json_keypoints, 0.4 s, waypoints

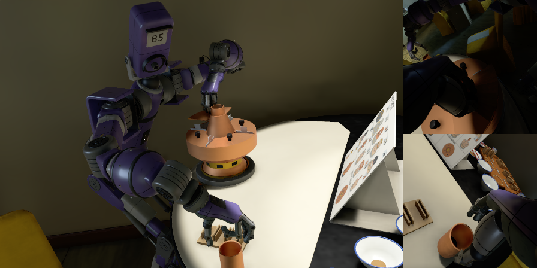R 609 -487 118, 0 0 -100, 87 49 0, 73, tips 15 3 124, 24 91 126, 6 91 125, -10 40 66. L 323 74 233, -5 5 -100, 0 100 5, 11, tips 15 -35 124, 24 -61 125, 6 -61 125, -10 -43 56. Base. Camera 931 -1116 712, -45 80 -40, 89 43 -14
{"right": {"points": [609.9, -486.7, 237.8, 568.9, -509.6, 118.0, 649.9, -463.8, 117.7], "thumb": [14.6, 2.6, 124.3], "index": [23.8, 90.6, 125.8], "middle": [6.2, 90.6, 125.1], "ring": [-9.9, 40.4, 66.0]}, "left": {"points": [328.9, 68.5, 352.5, 323.0, 89.7, 233.5, 323.1, 58.5, 232.0], "thumb": [15.0, -34.6, 123.8], "index": [24.1, -61.0, 124.7], "middle": [5.9, -60.8, 124.7], "ring": [-9.9, -42.6, 55.8]}, "base": [0.0, 0.0, 0.000]}

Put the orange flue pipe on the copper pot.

{"right": {"points": [609.7, -486.8, 237.7, 568.9, -509.7, 117.9, 649.7, -464.0, 117.6], "thumb": [15.5, 3.0, 124.3], "index": [23.8, 90.8, 125.7], "middle": [6.2, 90.8, 125.1], "ring": [-9.9, 40.4, 66.1]}, "left": {"points": [322.9, 70.3, 328.3, 316.8, 85.9, 209.1, 316.8, 65.7, 208.1], "thumb": [15.0, -43.6, 121.8], "index": [23.1, -56.0, 123.7], "middle": [5.9, -55.8, 123.7], "ring": [-9.9, -43.6, 55.8]}, "base": [0.1, 0.1, 0.000]}
